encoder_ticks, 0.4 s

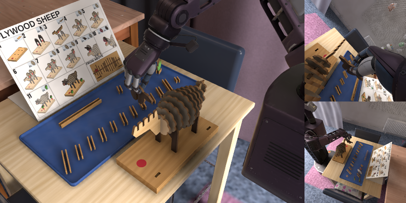R joints 126 27 -113 113 114 -39 -13, 423 46 231, 18 -6 -98, 6 100 -5, 2, tips 13 33 104, 18 48 103, 3 47 102, -8 34 55, -18 33 50. Torso joints 531. Base. Camera -8 492 712, 50 -57 -65, -75 -66 0
3480,2360,763,3337,3349,1605,1904,2,13,33,104,18,48,103,3,47,102,-8,34,55,-18,33,50,531,0,0,2048

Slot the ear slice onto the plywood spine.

3525,2309,833,3395,3380,1593,1961,0,14,41,101,18,43,101,3,44,100,-8,34,56,-18,33,50,531,0,0,2048
